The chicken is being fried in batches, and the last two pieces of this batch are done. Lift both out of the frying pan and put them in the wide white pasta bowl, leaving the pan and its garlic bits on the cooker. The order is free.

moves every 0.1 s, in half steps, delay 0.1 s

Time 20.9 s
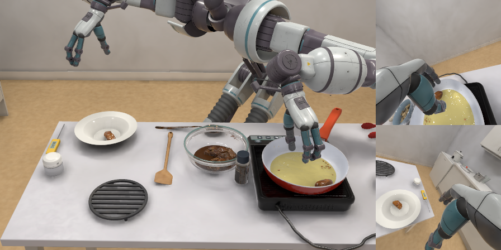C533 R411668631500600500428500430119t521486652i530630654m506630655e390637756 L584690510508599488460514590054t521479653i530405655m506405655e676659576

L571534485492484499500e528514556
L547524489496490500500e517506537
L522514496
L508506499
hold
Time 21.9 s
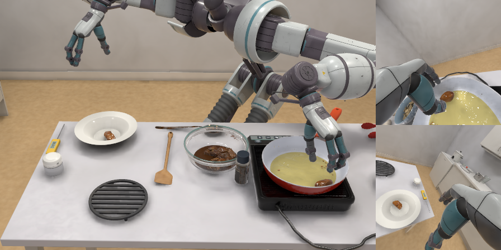C533 R411668631500600500428500430119t521486652i530630654m506630655e390638756 L600697506510598483449519584054t521479653i530405655m506405655e684662589

hold
hold
hold
L498520500500504500500
L496540498498508500500
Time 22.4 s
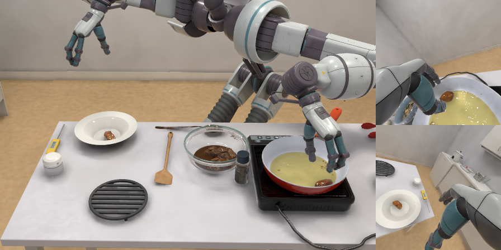C533 R411668631500600500428500430119t521486652i530630654m506630655e390638756 L600697506510598483450519584054t521479653i530405655m506405655e683662589

L496550498498508500500
L496546498
L498542500
L498536502502500502500e502494502
L497528508508500505500
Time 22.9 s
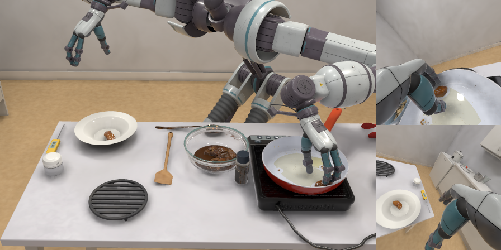C533 R411668631500600500428500430119t521486652i530630654m506630655e390638756 L599708506510598482453520586054t521479653i530405655m506405655e684662591

L493518514516500507500
L493508518519500509500
L491502517519500511500
L491500517517500509500
L491500519514500507500
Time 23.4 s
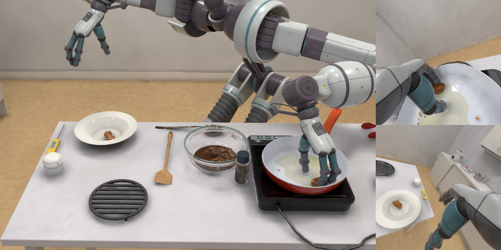C533 R411668631500600500428500430119t521486652i530630654m506630655e390637756 L597710510502600495452506588055t521479653i530404655m506404654e684663591

L491502519m500501500
L491502519i500502499
L493490512m501502500
L500476502e500498498
L507478488e500494498
